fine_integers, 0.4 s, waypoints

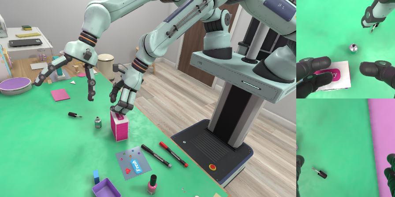R 929 -191 186, 54 13 -83, 84 -22 50, 152, tips 0 -92 176, 15 90 178, -15 90 178. L 790 -102 114, 52 -12 -85, -27 -96 -3, 47, tips 0 35 159, 15 -34 160, -15 -34 160. Camera 1025 394 515, -53 -65 -55, -80 59 8
92861,-19112,18610,21476,17783,7507,15230,0,-9224,17632,1517,9027,17817,-1517,9026,17818,79003,-10208,11388,29501,-4251,8492,4690,0,3535,15856,1517,-3389,16030,-1517,-3419,16025

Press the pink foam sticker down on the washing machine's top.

92885,-19098,18589,21476,17784,7506,15230,0,-9150,17717,1517,9012,17824,-1517,9012,17824,78901,-10718,10569,29495,-4248,8510,4678,0,3585,15857,1517,-3399,16021,-1517,-3366,16014
